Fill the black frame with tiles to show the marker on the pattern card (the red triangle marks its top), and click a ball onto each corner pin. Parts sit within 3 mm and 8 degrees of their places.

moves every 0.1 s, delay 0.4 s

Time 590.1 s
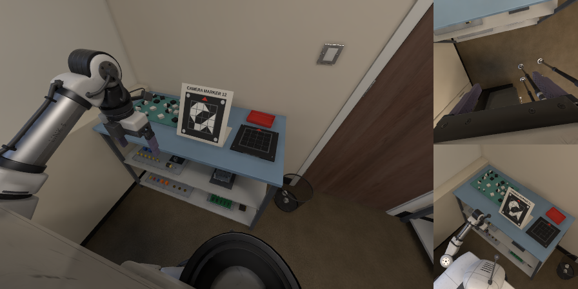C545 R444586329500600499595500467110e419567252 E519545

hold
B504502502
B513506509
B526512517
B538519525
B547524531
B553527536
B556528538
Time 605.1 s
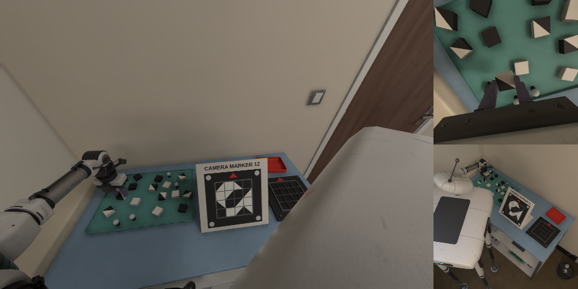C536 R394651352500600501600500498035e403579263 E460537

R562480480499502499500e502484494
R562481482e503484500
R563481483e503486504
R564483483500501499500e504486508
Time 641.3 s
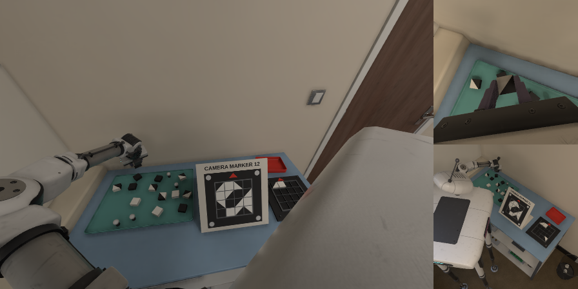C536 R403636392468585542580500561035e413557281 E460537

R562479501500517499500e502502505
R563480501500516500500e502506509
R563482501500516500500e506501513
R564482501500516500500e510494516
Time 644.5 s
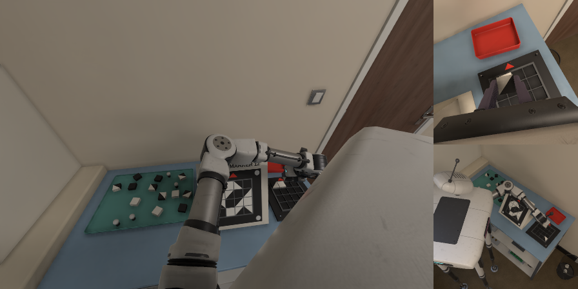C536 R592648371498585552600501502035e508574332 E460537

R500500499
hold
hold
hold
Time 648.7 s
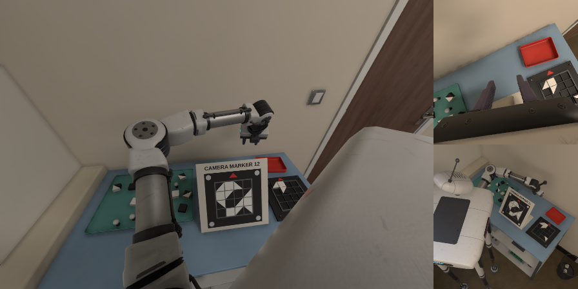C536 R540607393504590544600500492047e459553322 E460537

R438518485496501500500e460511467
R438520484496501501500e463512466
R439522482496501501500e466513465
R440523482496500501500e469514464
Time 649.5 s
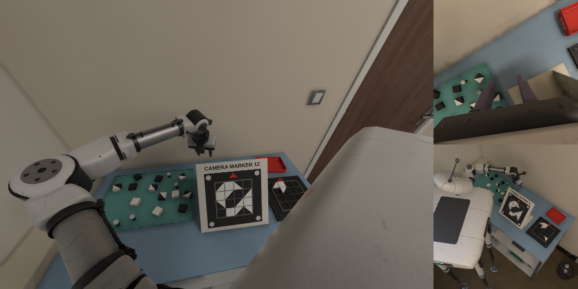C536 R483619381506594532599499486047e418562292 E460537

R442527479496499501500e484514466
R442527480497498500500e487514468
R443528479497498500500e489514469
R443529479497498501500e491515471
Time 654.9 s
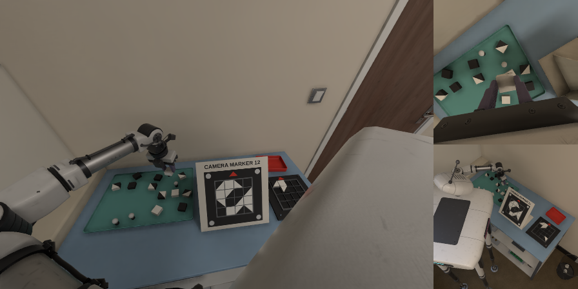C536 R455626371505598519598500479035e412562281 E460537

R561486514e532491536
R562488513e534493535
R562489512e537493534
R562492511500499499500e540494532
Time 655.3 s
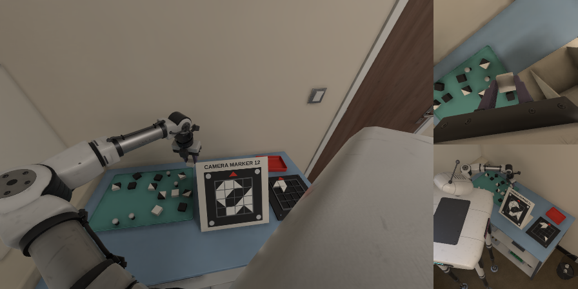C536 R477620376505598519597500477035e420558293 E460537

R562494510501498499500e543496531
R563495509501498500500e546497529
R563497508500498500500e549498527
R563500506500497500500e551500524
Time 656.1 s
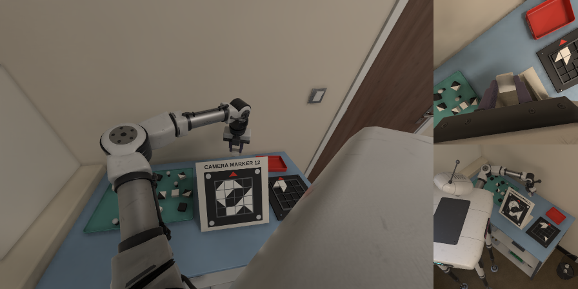C536 R533613386504598519598500481035e460553323 E460537

R556524490501493500500e547513509
R550532484501492500500e542516507
R543539480500492500500e535517504
R532545476500492499500e525520504
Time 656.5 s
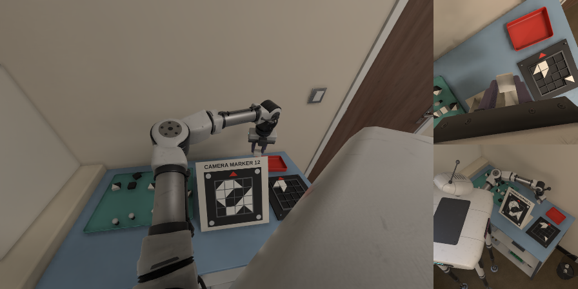C536 R556616386502598519599500487035e477555328 E460537

R522549473500492499500e516519503
R512550473500492500500e510520503
R505547475500494500500e505520503
R500536482500496500500e501514502
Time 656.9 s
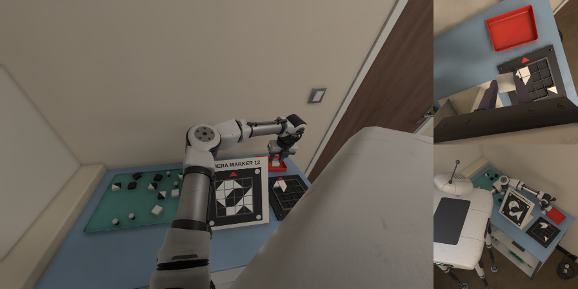C536 R577629380500598520600501498035e495562331 E460537

R498524489e500508501
R499511494500499500500e499503500
hold
hold
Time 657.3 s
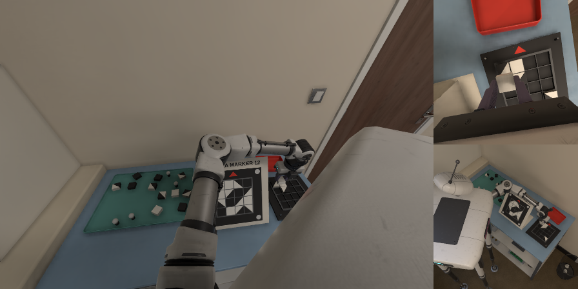C536 R584650369497598520600501509035e500571332 E460537

hold
R500504501
R500509501
R500511501
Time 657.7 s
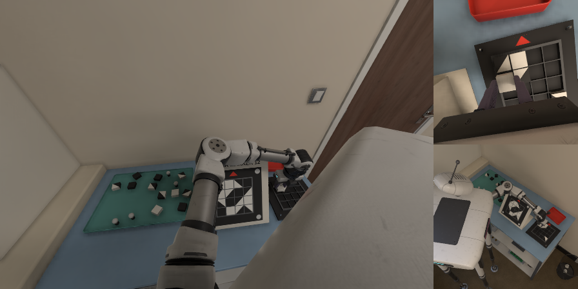C536 R583656365497598520599501511035e500572333 E460537

R500509500
R500508499
R500507500
R500504500
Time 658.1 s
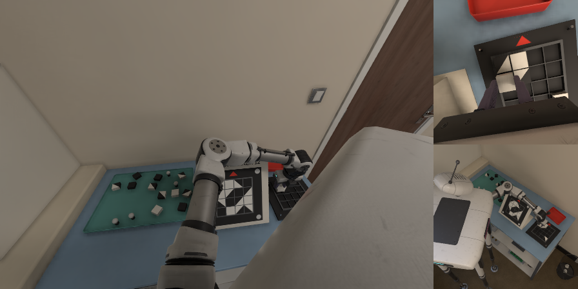C536 R583657366497598520599501511035e500573333 E460537

hold
hold
R500500501500500500515
R500500501500500500512
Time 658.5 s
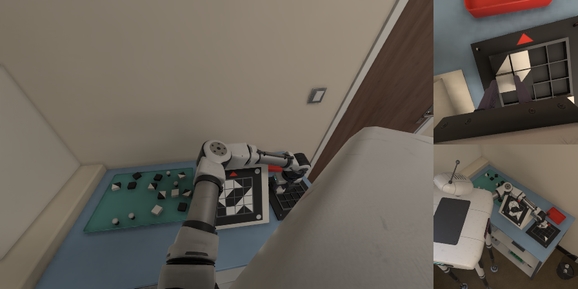C536 R583661366497598520599501511035e501576333 E460537

hold
hold
hold
hold
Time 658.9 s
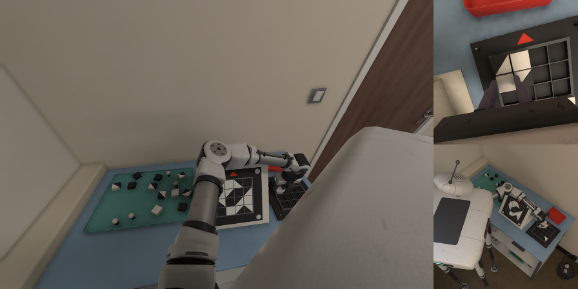C536 R583661366497598520599501511041e501576333 E460537

R501495501
R502486503500499500500
R500474513500497500500e502488499
R496464526500493500500e502484498
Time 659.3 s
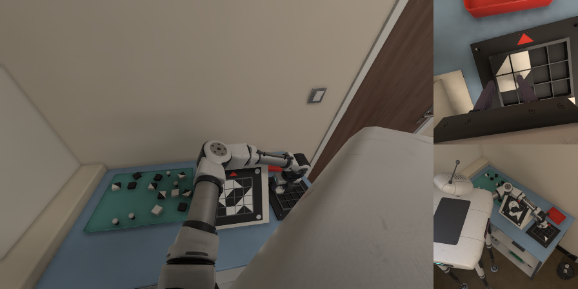C536 R583661366497598520599501511047e501576333 E460537

R490459537500490500500e502485498
R483461543499489500500e501489498
R476465544499488500500e499490498
R469469543499488499500e495491499
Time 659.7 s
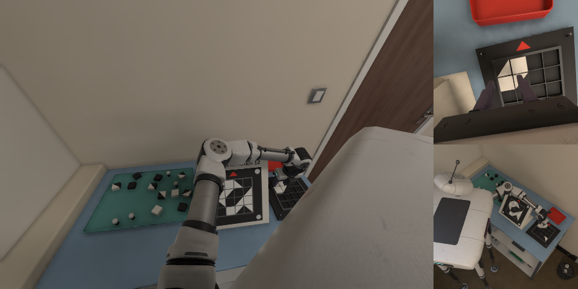C536 R583654370496598520599501514047e501574333 E460537

R462473539499488499500e490493500
R454478534498489499500e484495501
R448484528498490499500e475494500
R442491522498491499500
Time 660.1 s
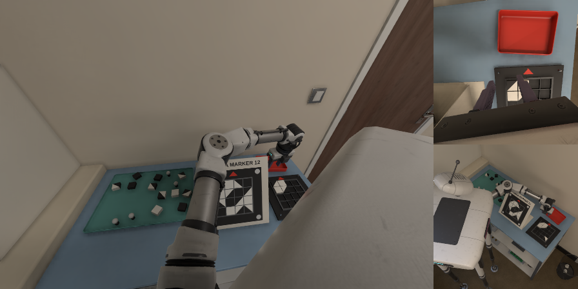C536 R574636390493598517594501533047e501567332 E460537

R439497514498492499500
R438503508497494499500
R437506503497496499500e454499494
R437509499497497499500e454497491
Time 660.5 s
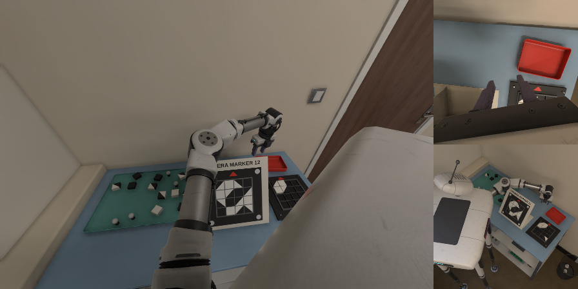C536 R555629401493599514589500545047e495566332 E460537

R437510496498498499500
R438512494498499498500
R438514492498500499500
R439515490497501499500e458504482
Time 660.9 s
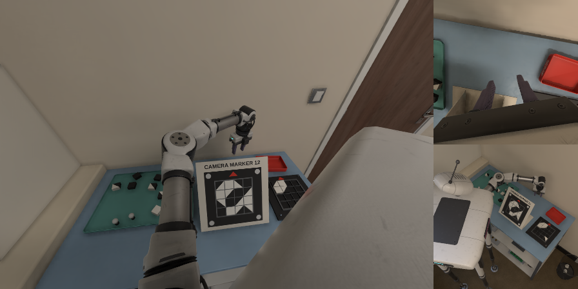C536 R529631404493599509585501552047e476565331 E460537

R439515488e460502480
R439514487498502499500e461504478
R439515487498503499500e463507477
R440515487498503499500e467506477
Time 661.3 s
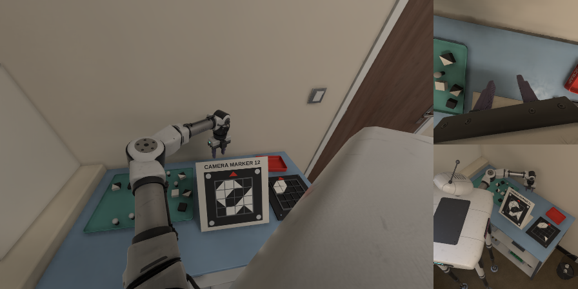C536 R500637401496600506585500553047e452567323 E460537

R440514486498504499500e469507476
R440513485498505499500e471507475
R439513484498505499500e473508475
R439513484498505500500e476509476
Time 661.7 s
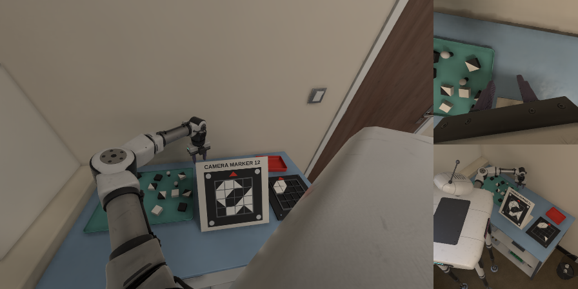C536 R474643396498600504587500550047e436569313 E460537

R439513485499506500500e479509478
R440511485499507500500e482508480
R440510485499507500500e484510481
R439509485499508500500e487508484
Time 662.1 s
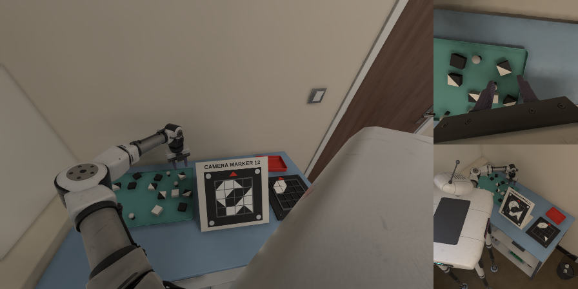C536 R452648390500600501590500544047e427571305 E460537

R439508486499508500500e490507485
R439507486499509500500e492509489
R441507486500509500500e493510492
R444506488500509500500
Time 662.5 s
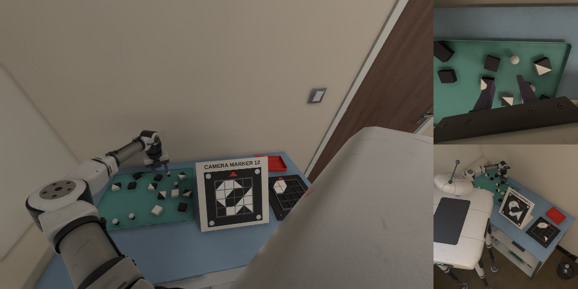C536 R426653384500600500594500535047e419575296 E460537

R454506490500508501500
R468504494500506501500
R482502497
R493501499500501500500
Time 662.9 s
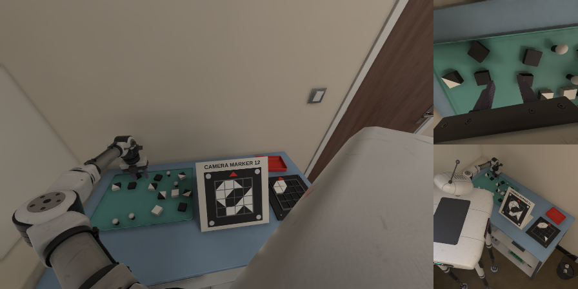C536 R398656378501600499598499520047e415581291 E460537

hold
hold
hold
R500507500
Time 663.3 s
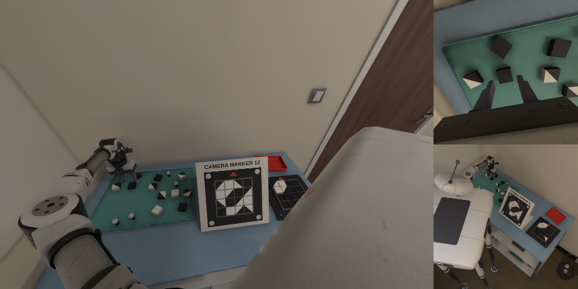C536 R389657376501600499599499515047e415583291 E460537

R500514500
R500517500
R500515500
R500512500
R500508500
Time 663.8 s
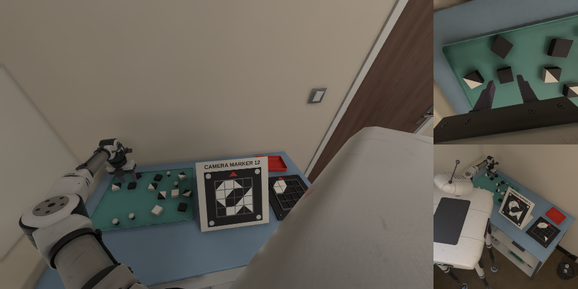C536 R389658376501600499599499515047e415584291 E460537

R500504500
hold
R500500500500500500460
R500500500500500500460
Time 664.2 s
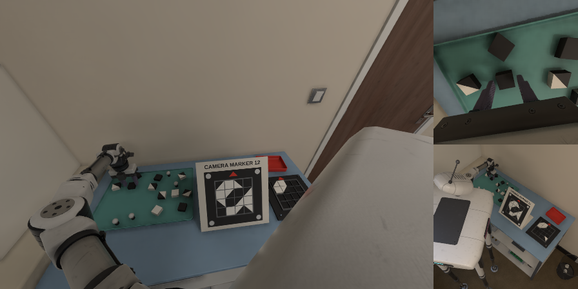C536 R389665376501600499599499515047e415587292 E460537

R500500500500500500460
hold
R500500500500500500490
R500500500500500500490
R500500500500500500490
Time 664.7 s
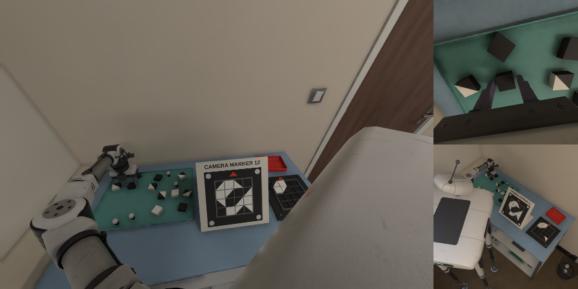C536 R389666376501600499599499515046e416588292 E460537

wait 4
R500489500e499491498
R502477497e495481493
R510465485500503500500
R520460472500506500500
R531462464500507500500
